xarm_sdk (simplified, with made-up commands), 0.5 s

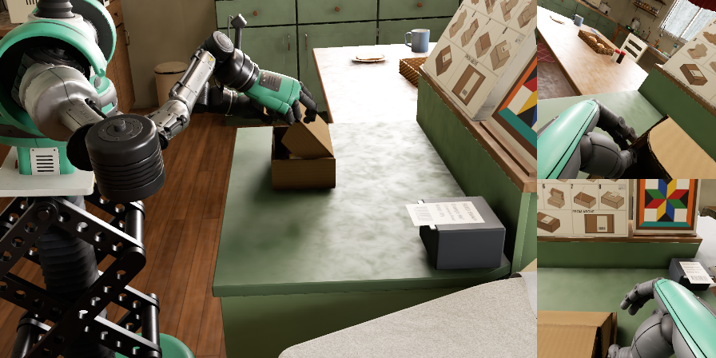R 478 -138 181, 29 50 -82, 88 -48 1, 49, tips 15 15 124, 24 79 125, 6 79 125, -10 40 66, -22 39 59. L 523 95 96, 73 -55 -40, -60 -80 1, 0, tips 17 -38 124, 25 -54 127, 6 -52 125, -10 -43 56, -22 -41 51. Base. Camera 230 -1260 567, 16 90 -42, 98 -19 -5
right.set_servo_cartesian([477.9, -138.5, 181.1, 179.1, -35.4, 62.0])
right.set_gripper_position(437)
right.move_thumb(14.7, 14.8, 124.2)
right.move_index(23.7, 79.0, 125.3)
right.move_middle(6.4, 79.3, 125.2)
right.move_ring(-9.9, 40.4, 65.7)
right.move_little(-21.5, 39.2, 59.2)
left.set_servo_cartesian([523.3, 94.6, 96.3, 179.2, -66.2, -35.8])
left.set_gripper_position(3)
left.move_thumb(17.4, -37.9, 124.0)
left.move_index(25.2, -54.4, 126.7)
left.move_middle(6.2, -52.1, 125.4)
left.move_ring(-10.0, -42.8, 55.7)
left.move_little(-21.8, -41.4, 51.1)
base.move(0.0, 0.0, 0.0)

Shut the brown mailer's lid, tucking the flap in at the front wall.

right.set_servo_cartesian([491.8, -81.7, 192.1, 184.5, -20.5, 72.0])
right.set_gripper_position(566)
right.move_thumb(14.6, 6.0, 124.3)
right.move_index(23.7, 88.0, 125.4)
right.move_middle(6.4, 88.2, 125.2)
right.move_ring(-9.9, 40.5, 65.8)
right.move_little(-21.4, 38.7, 59.0)
left.set_servo_cartesian([523.7, 94.4, 94.3, 179.0, -65.9, -35.9])
left.set_gripper_position(0)
left.move_thumb(17.9, -50.6, 119.7)
left.move_index(23.2, -47.3, 123.8)
left.move_middle(5.9, -48.3, 123.7)
left.move_ring(-10.2, -42.3, 56.0)
left.move_little(-21.3, -40.9, 51.6)
base.move(-0.1, 0.0, 0.0)
